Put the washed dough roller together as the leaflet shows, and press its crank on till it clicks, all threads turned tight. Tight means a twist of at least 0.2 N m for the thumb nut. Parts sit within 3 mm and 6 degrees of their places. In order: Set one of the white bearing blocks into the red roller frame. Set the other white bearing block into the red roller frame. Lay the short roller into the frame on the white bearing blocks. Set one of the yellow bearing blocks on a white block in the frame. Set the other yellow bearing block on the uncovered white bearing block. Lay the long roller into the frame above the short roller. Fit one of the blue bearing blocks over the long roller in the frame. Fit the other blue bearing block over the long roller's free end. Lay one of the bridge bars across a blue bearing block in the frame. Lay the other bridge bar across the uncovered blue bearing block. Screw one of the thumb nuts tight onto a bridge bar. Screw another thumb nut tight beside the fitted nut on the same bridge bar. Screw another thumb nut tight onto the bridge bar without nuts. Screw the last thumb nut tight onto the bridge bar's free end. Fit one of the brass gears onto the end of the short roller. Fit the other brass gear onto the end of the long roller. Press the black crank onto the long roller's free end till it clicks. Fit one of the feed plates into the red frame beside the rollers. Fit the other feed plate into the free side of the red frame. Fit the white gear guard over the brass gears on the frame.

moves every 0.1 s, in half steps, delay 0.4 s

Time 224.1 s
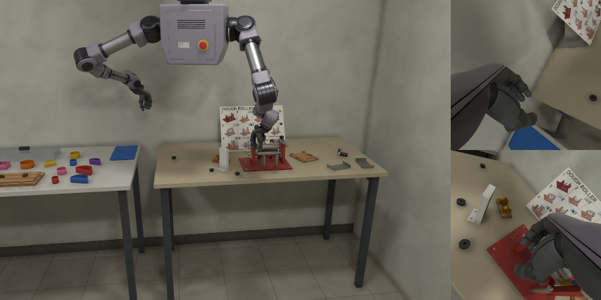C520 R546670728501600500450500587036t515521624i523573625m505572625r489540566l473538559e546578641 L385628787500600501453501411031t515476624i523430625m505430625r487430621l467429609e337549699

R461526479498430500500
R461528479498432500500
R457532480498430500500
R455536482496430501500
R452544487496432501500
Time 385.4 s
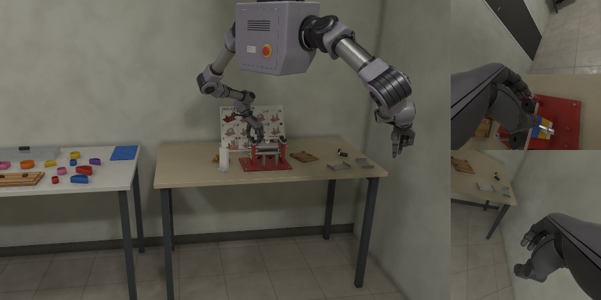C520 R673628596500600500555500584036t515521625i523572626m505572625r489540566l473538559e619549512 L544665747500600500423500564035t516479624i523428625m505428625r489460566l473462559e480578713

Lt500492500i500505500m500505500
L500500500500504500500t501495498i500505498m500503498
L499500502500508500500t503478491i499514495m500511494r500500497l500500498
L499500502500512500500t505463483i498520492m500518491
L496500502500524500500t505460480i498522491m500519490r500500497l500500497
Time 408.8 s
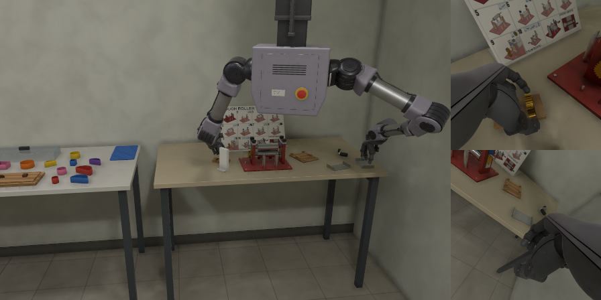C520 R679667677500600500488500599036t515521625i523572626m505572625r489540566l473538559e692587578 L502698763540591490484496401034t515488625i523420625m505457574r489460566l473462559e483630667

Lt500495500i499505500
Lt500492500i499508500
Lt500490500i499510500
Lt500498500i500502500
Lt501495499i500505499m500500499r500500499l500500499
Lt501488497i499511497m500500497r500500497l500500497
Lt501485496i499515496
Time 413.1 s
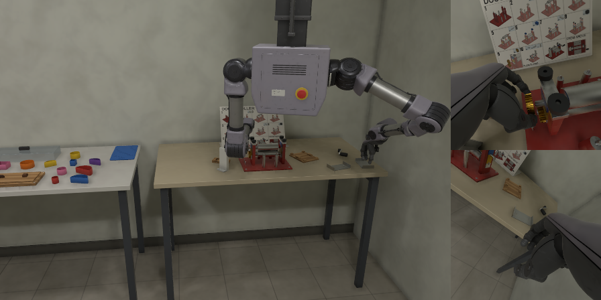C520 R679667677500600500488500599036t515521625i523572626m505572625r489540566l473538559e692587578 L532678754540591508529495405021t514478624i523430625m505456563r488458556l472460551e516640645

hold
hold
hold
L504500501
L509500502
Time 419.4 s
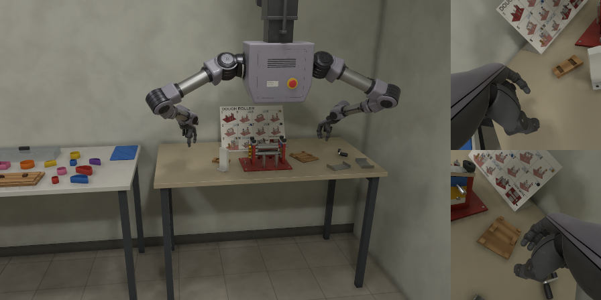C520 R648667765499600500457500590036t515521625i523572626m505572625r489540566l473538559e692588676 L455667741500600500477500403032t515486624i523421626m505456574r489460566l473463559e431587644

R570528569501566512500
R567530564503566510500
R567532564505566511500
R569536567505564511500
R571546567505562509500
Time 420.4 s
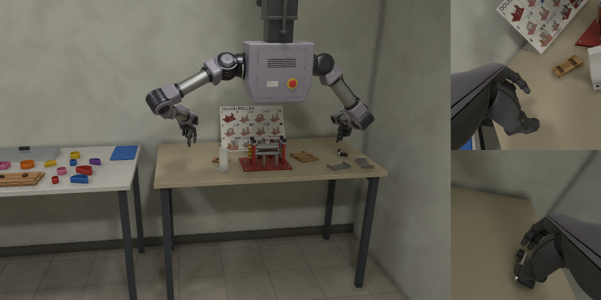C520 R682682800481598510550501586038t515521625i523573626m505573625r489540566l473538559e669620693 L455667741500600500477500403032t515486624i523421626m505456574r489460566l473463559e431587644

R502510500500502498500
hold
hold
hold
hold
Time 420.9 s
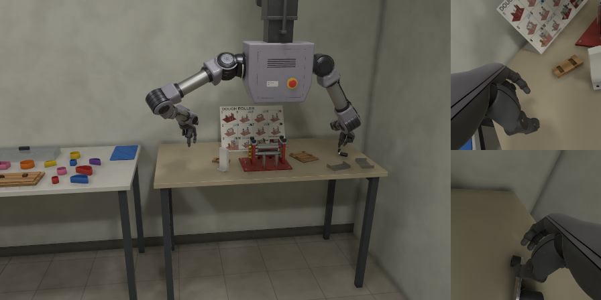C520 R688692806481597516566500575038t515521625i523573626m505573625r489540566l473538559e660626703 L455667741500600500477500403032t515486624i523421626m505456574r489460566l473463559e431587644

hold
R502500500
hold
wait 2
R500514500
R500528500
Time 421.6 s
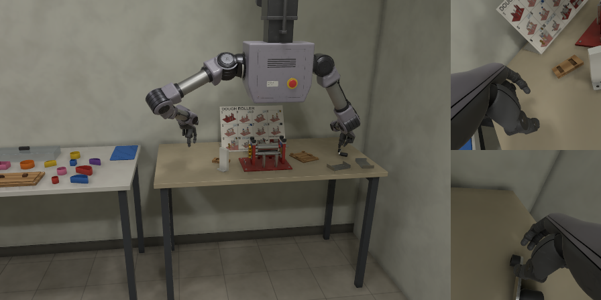C520 R688693806482597516567500575038t515521625i523573626m505573625r489540566l473538559e659626703 L455667741500600500477500403032t515486624i523421626m505456574r489460566l473463559e431587644

R498534500
R500530500
R502526498
R500520500
hold
R500502500
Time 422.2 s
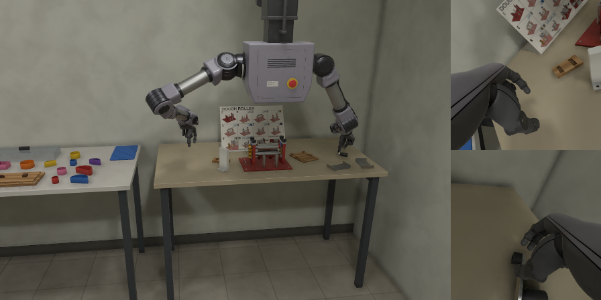C520 R688697806482597516566500575038t515521625i523573626m505573625r489540566l473538559e657627705 L455667741500600500477500403032t515486624i523421626m505456574r489460566l473463559e431587644

hold
hold
Rt500503500i500498500m500498500
Rt500506500i499494500m500495500
Rt500506500m500495500
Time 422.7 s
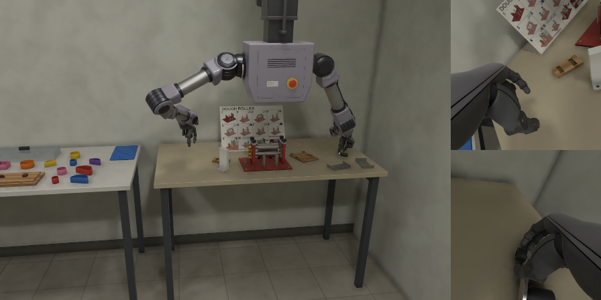C520 R688701806482597516566500575038t515521625i523573626m505573625r489540566l473538559e655628707 L455667741500600500477500403032t515486624i523421626m505456574r489460566l473463559e431587644

Rt500506500i499494500m500495500
Rt500505500i499494500m500495500
Rt500505500i499494500m500495500
Rt500500499i499494500m500500499
Rt500509497i500495498m500496498
Rt502527490i499488495m500488495r500500498l500500498
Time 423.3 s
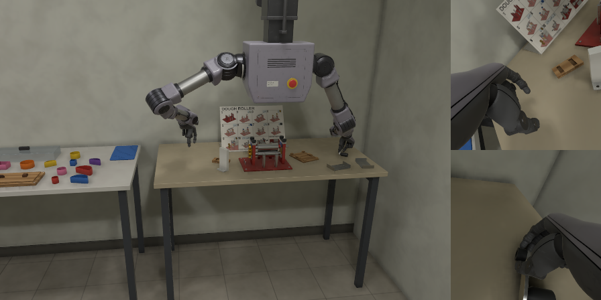C520 R688701806482597516567500575024t515528625i522566626m505567625r489540566l473538559e655628707 L455667741500600500477500403032t515486624i523421626m505456574r489460566l473463559e431587644

Rt505541481i498481492m500481492r500500497
Rt506544477i498478491m500479490r500500497l500500497
R500496500t507542478m500478490r500500497
R500492500i498478490r500500497l500500498
R500484500r500500497l500500498
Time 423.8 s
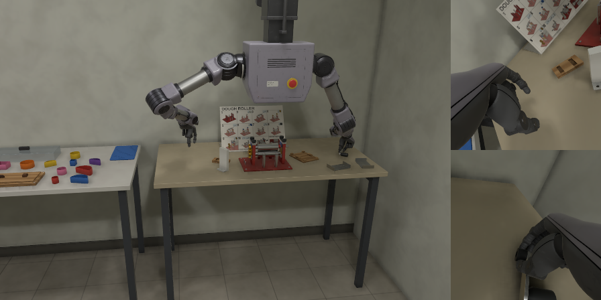C520 R688701806482597516567500575019t514530624i522562625m505565625r489540565l473538558e655628707 L455667741500600500477500403032t515486624i523421626m505456574r489460566l473463559e431587644

R500474500t507538481i498479491m500479490r500501497l500500498
R500464500t507532486i499484494m500483493r500501497l500501498
R500462500t506530487i499485494m500484493r500501497l500501498
R500474500r500501498l500501498
Rr500501499l500501498
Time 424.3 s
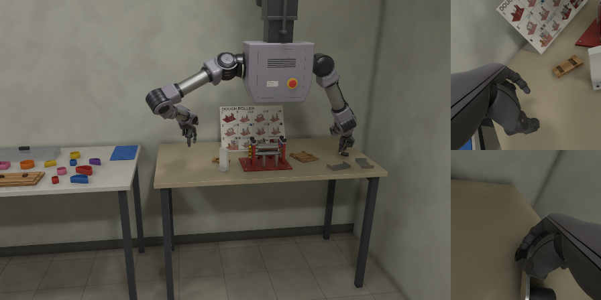C520 R688699806482597516567500575017t513531624i522562625m505565625r489540560l473538555e656627706 L455667741500600500477500403032t515486624i523421626m505456574r489460566l473463559e431587644

hold
hold
R500498500
R500490500e500490500 L500490500e500490500
R500474500e500474500 L500474500e500474500
R502458502e502460500 L500458500e496454503
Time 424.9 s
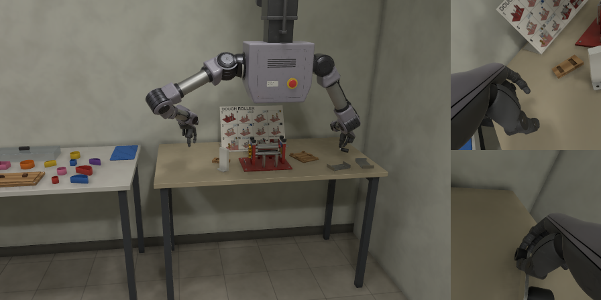C520 R688693806482597516567500575018t515531624i522562625m505565625r488542556l472540551e660626703 L455667741500600500477500403032t515486624i523421626m505456574r489460566l473463559e431587644

R502446502e504452497 L500446500e482426514
R500446500e504452497 L500446500e480424516
R498452500e504454497 L498450500e487434510
R500456498e500456500 L500456498e498450502
R502458500e498454502 L500460498e511470491
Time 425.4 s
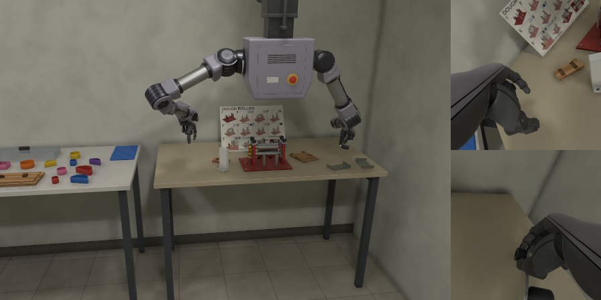C520 R689687806482597516567500575018t515531624i522562625m505565625r488542556l472540551e660621703 L455661741500600500477500403032t515486624i523421626m505456574r489460566l473463559e430582645

R502472500e493462505 L500474500e527504477
L500488500e522510485
Le507506495
hold
Rt506530487i499484494r500501500l500501500
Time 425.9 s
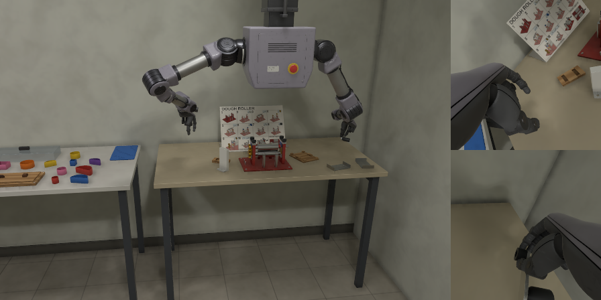C520 R688675806482597516566500575018t515531624i522562625m505565625r488542556l472540551e660610703 L455649741500600500477500403032t515486624i523421626m505456574r489460566l473463559e428567646

R500498500
B499502500
B496512500
B493527501
B489541501
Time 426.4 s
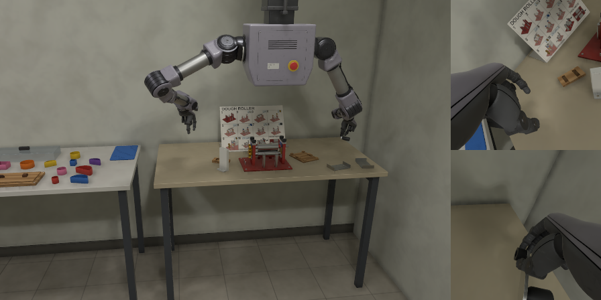C520 R689674806482597516567500575018t516531624i522562625m505565625r488543556l472540551e660607703 L455648741500600500477500403032t515486624i523421626m505456574r489460566l473463559e431568644

B487550502
B487550501
B489542501
B493527501
B497511501
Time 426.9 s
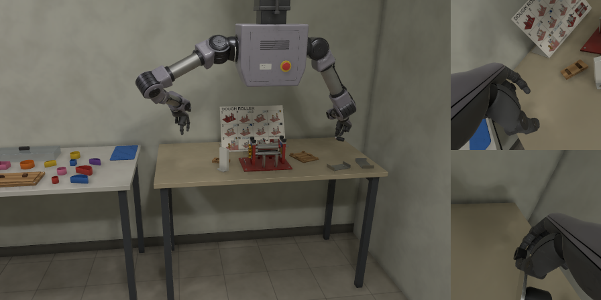C520 R677674802482597516566500575018t516531624i522562625m505565625r488543556l472541551e651607700 L444648736500600500478500403032t515486624i523421626m505456574r489460566l473463559e422568640

Rt503530487
hold
hold
hold
hold
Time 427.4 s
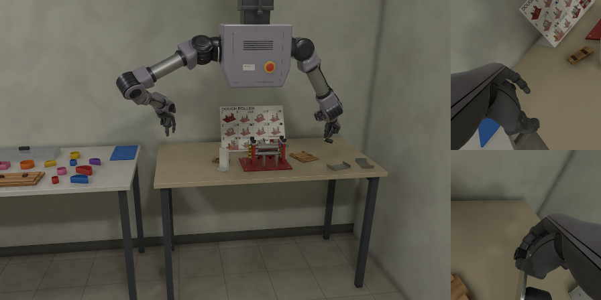C520 R661674796482597516566500575018t516531624i522562625m505564625r488543556l472541551e633607693 L428648730500600500478500402032t515486624i523421626m505456574r489460566l473463559e405568633

hold
R493480495500498500500
R481462488500494500500
R455456472500488498500
R429464457498482498500t504534485i499481493m500483492
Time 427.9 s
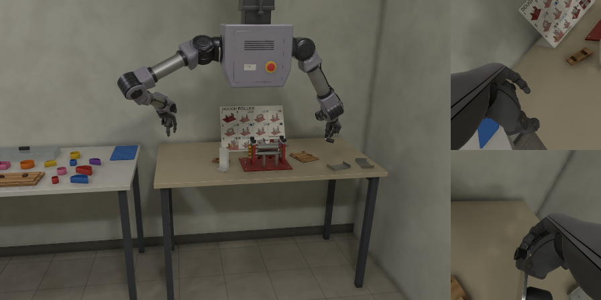C520 R662674797482597516566500575018t516531624i522562625m505565625r488543556l472541551e634607694 L429648730500600500478500402032t515486624i523421626m505456574r489460566l473463559e406568633

R410474446498476500500t505538482i498479492m500481491
R408484444498470500500t505541478i498477490m500479489
R408494446498468500500
R406500444498466498500
R404504444498466498500
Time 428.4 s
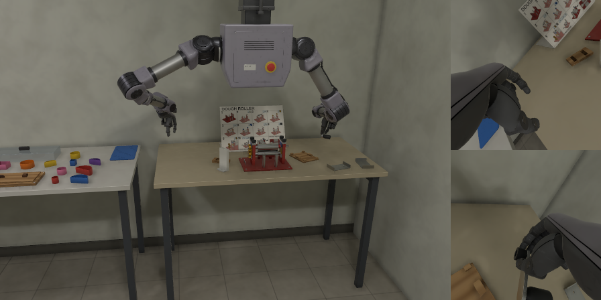C520 R651665790482597514559499581017t515531624i522562625m505565625r488543556l472541551e637606684 L429648730500600500478500402032t515486624i523421626m505456574r489460566l473463559e405568633

R402508443498464498500
R404514446500466500500
R406520446500470500500t510540479m500480490
R410532448500474500500
R421540458500480500500
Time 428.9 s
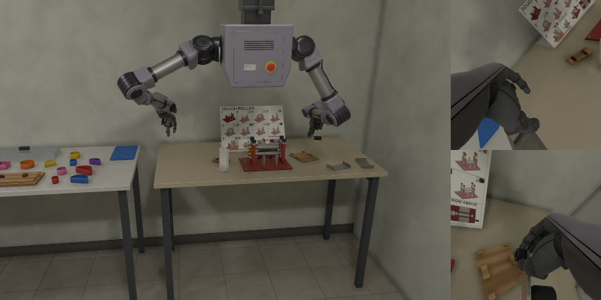C520 R627665776482598508534499594016t513532623i522562625m505565625r488543556l472541551e634607669 L429648730500600500478500402032t515486624i523421626m505456574r489460566l473463559e405568633

R441544472498488500500t509538481i498479491m500482491
R464540485498494500500t508531487i499482493m500486493r500500499l500500499
R482526498t507529488i499483494m500487494
R490516499
hold
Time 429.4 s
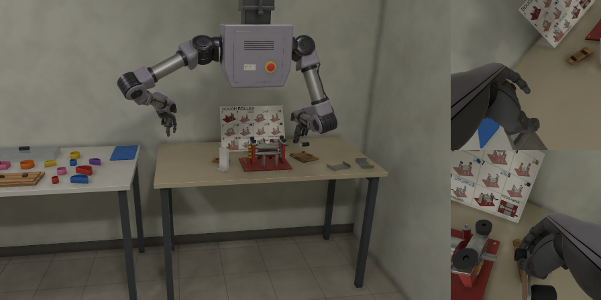C520 R605672763482598504512498599016t513532623i522562625m505563625r488543556l472541551e616613657 L429648730500600500478500402032t515486624i523421626m505456574r489460566l473463559e405568633

R498502500
hold
hold
hold
R500500500
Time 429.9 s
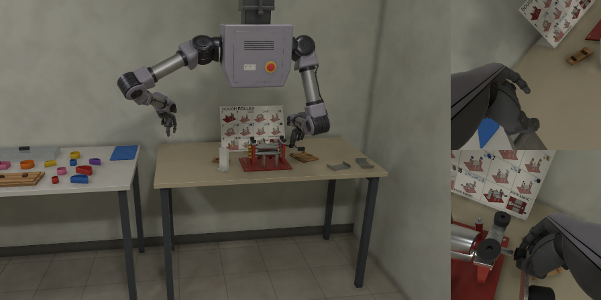C520 R601677762482598503510499599016t515532624i522563625m505563624r488543555l472540550e608615656 L429648730500600500478500402032t515486624i523421626m505456574r489460566l473463559e405568633

hold
R500500502
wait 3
R500500498500504502500
R499500496500506504500
R497500494499506504500
R494500497
R492500499
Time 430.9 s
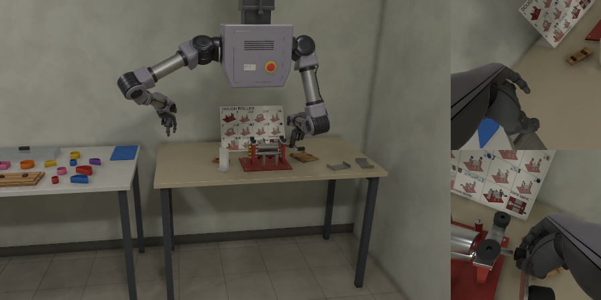C520 R601677762481598503511499599016t515532624i522563625m505563624r488543555l472540550e608616657 L429648730500600500478500402032t515486624i523421626m505456574r489460566l473463559e405568633

R492500499
R492500499
R492500499
R490500499
R490500499
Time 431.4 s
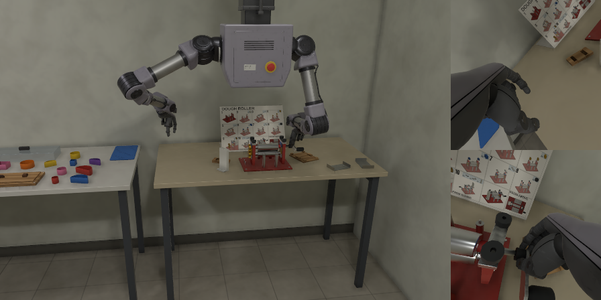C520 R600677761479598503514500599016t515532624i522563625m505563624r488543555l472540550e607616656 L429648730500600500478500402032t515486624i523421626m505456574r489460566l473463559e405568633

Ri499482492r500500501l500500501
hold
hold
hold
R496500500
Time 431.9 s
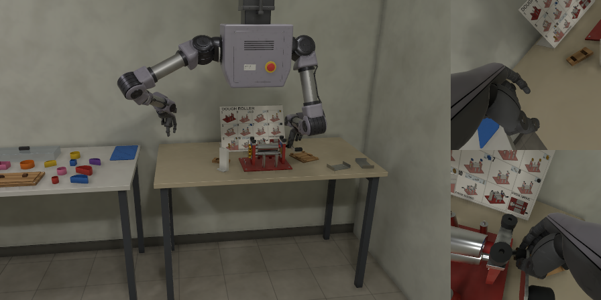C520 R598677761479598503514500599016t516532624i522563625m505563624r488543555l472540550e604616655 L429648730500600500478500402032t515486624i523421626m505456574r489460566l473463559e405568633

R490500499
R486498498
R486498498
R488500499
R486500498t505531487i498481493m500487494
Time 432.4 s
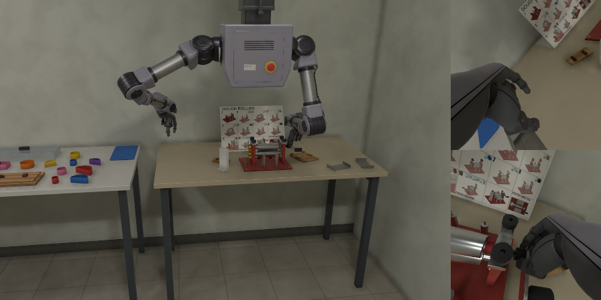C520 R597677761479598503514500599016t516531624i522562625m505563624r488543556l472541551e604616655 L429648730500600500478500402032t515486624i523421626m505456574r489460566l473463559e405568633

R484500498
R480502498t506535484i498479492m500484493
R478502497t508538481i498476490m500481491
R476500497t508539479i498475488m500480490
Rt507541478i498475490m500478490
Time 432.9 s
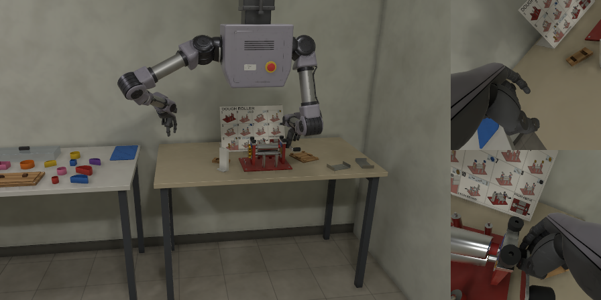C520 R595677761480598503514499599016t514532624i522563625m505564625r488543556l472541551e600617655 L430648730500600500478500402032t515486624i523421626m505456574r489460566l473463559e405568633

R478502497
R484504498
R492502499
R498502500
R504502501
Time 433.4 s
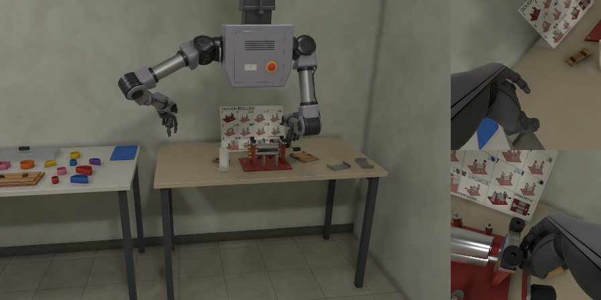C520 R594677761481598504514499599015t513534623i522563625m505565625r488543556l472541551e597617655 L430648730500600500478500402032t515486624i523421626m505456574r489460566l473463559e405568633

R504502501500498502500
hold
hold
R506502501
R510502501
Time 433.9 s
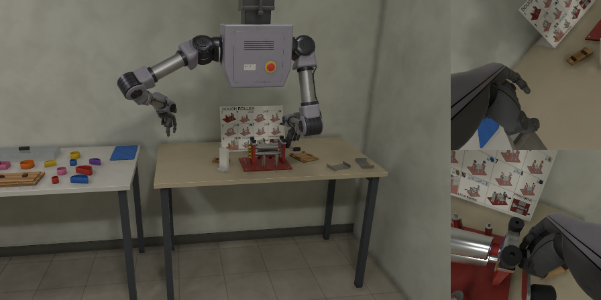C520 R595677761479598504515499599015t513534624i522563626m505564625r488543556l472541551e600617655 L429648730500600500478500402032t515486624i523421626m505456574r489460566l473463559e405568633

R512502502
R512502502
hold
hold
hold
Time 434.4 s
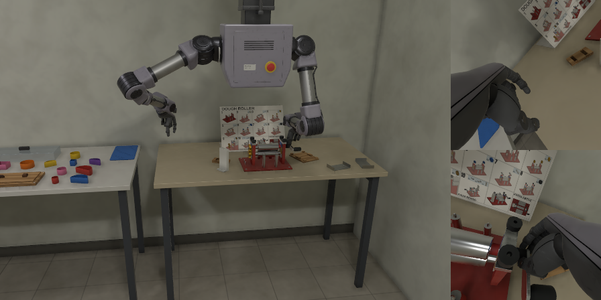C520 R596677761479598504514499599015t513533624i522563626m505564625r488543556l472541551e602616655 L429648730500600500478500402032t515486624i523421626m505456574r489460566l473463559e405568633

Rt503523491i499487496m500489495
Rt499500500i500499500m500499500
Rt500499500i500501500m500501500
hold
Rt498501499m500502500
Rt498501499i500501500m500502500
Rt497497499i500505499m500505500
Rt497492500i501508499m500508500r500498504l500498504
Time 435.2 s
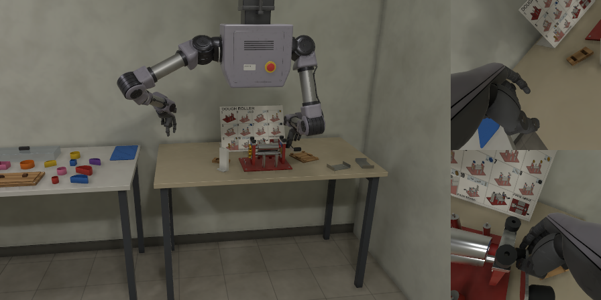C520 R596677761479598504514499599019t515530624i522564626m505563625r488543556l472541551e603616655 L429648730500600500478500402032t515486624i523421626m505456574r489460566l473463559e405568633

Rt497489500i501507500m500507500r500499505l500499504
Rt497489500i500503500m500503500r500499505l500499505
Rr500499505l500499504
R504498499t498495500r500499504l500499504
R508484499r500499503
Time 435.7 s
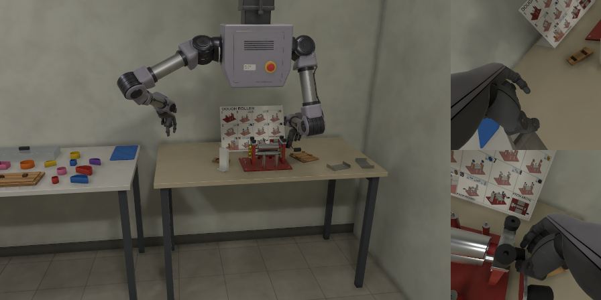C520 R596677761479598504514499599027t516528624i523570625m505570625r488543557l472540552e603616655 L429648730500600500478500402032t515486624i523421626m505456574r489460566l473463559e405568633

R516466498t498498501r500499502l500499501
R531446496502504498500t498500501
R548438490502510496500t497503500
R571460477505524493500t500504500
R589492463507538491500t502504500
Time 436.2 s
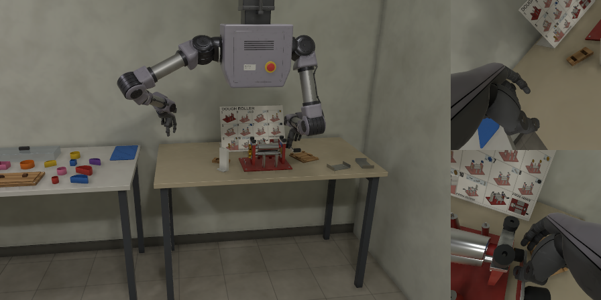C520 R597676761479598504514499599041t515517624i523572625m505573625r489541565l473538559e604616655 L429648730500600500478500402032t515486624i523421626m505456574r489460566l473463559e405568633

R598520456510548487500
R599532454512556481500
R592540457511558479500
R588546459509562479500
R590548461507562477500
